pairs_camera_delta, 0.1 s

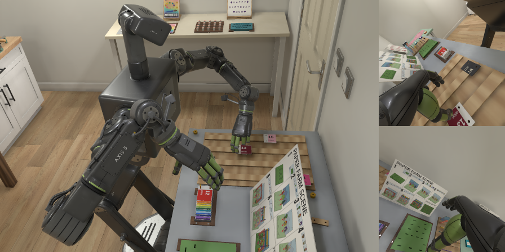R 20 127 876, 7 78 63, 95 13 -27, 96, tips 15 -12 123, 21 106 124, 4 106 125, -13 107 122, -28 104 102. L 209 79 1446, 8 79 61, 38 -59 71, 65, tips 15 -7 124, 24 -87 125, 6 -87 125, -10 -40 66, -22 -39 60. Base. Camera 1069, -7 -78 -63

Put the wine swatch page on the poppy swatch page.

R: position x=+0 y=+0 z=+0 rotation rx=-0.1 ry=+0.0 rz=+0.0 | L: position x=+21 y=-3 z=+36 rotation rx=-0.1 ry=-8.0 rz=-6.0 grip=-1 thumb thumb_x=+0 thumb_y=+0 thumb_z=+0 index index_x=+0 index_y=+0 index_z=+0 middle middle_x=+0 middle_y=+0 middle_z=+0 ring ring_x=+0 ring_y=+0 ring_z=+0 little little_x=+0 little_y=+0 little_z=+0 | base forward=+0 left=+0 turn_left=+0.0
